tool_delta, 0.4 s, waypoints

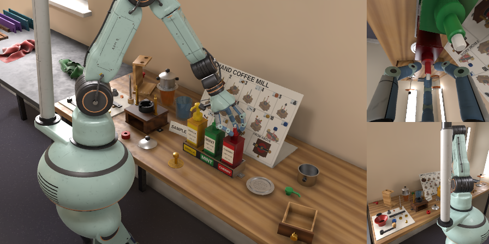R 209 847 1308, 49 84 -26, 79 -29 54, 31, tips 0 -24 147, 20 12 147, -20 11 146. Base. Camera 1036, 1 53 85, 100 -3 0

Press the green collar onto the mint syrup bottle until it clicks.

R488509476500500500512t500493499i507503499m492505500 B500500500
